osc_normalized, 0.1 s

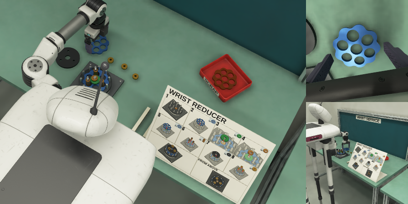R 717 327 28, 0 0 -100, 100 -1 0, 110. Base. Camera -302 -385 1791, 44 18 -88, 50 -86 7

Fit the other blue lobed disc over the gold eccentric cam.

[0.001, 0.001, -0.024, 0.000, 0.000, 0.000, -1.00, 0.000, 0.000, 0.000]
